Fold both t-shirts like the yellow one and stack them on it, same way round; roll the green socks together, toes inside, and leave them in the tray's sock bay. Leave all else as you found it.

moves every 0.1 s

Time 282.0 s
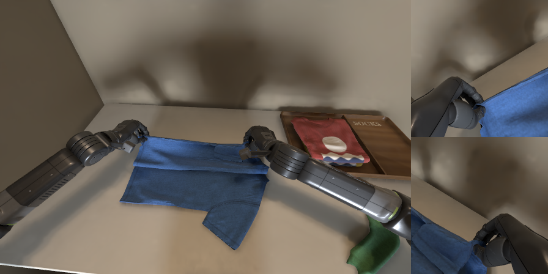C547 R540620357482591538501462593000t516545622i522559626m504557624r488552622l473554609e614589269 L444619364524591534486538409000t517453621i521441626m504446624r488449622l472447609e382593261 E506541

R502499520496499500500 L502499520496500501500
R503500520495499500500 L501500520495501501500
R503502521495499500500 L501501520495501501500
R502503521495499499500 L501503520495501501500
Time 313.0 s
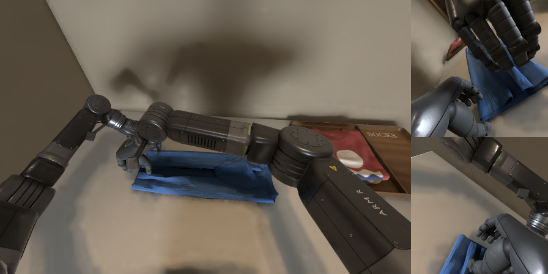C547 R449614325504600499402504519046t515517624i521577626m504577626r488578622l472580610e548568303 L447629357514599499401514509045t514483625i521423625m504423625r487422622l472420610e401590289 E506541

R481515495500494498500e473501496
R485516496500495498500e478507494
R489515497500496499500e482508494
R494516497
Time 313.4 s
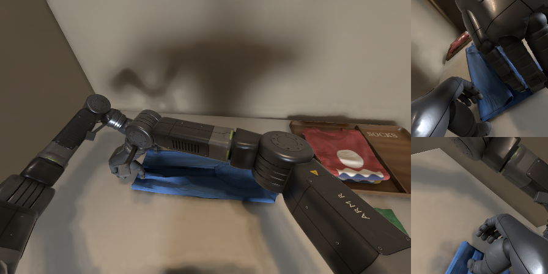C547 R443621324507600499401507512046t515517624i521577626m504577625r488578622l472580610e539569301 L447628357514599499401514509045t514483625i521423625m504423625r487422622l472420610e401590289 E506541

R498516498
R500516499
R501515499
R501510499
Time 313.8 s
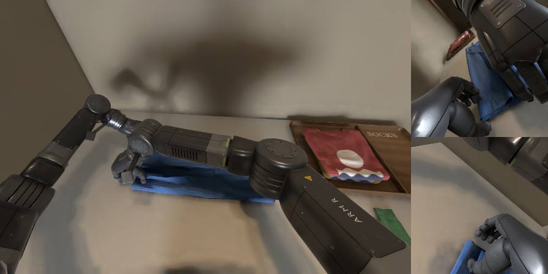C547 R443628324507600499401507512046t515517624i521577626m504577625r488578622l472580610e538573299 L447628357514599499401514509045t514483625i521423625m504423625r487422622l472420610e401590289 E506541

hold
hold
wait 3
R502498499
hold
